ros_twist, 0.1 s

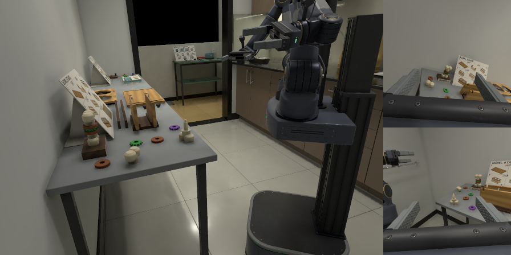R 351 -96 1096, 21 98 -7, 98 -21 -2, 110. L 228 380 1196, 93 36 -7, 37 -88 30, 110. Base. Camera 164 1142 1206, 31 -88 -36, -95 -31 -5

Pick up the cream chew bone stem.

right_twist: {linear: {x: -0.002, y: 0.011, z: 0.001}, angular: {x: 0.00, y: 0.00, z: 0.00}}
right_gripper: {position: 0.110}
left_twist: {linear: {x: -0.002, y: 0.012, z: -0.003}, angular: {x: 0.00, y: 0.00, z: 0.00}}
left_gripper: {position: 0.110}
cmd_vel: {linear: {x: -0.015, y: 0.205}, angular: {z: -0.03}}
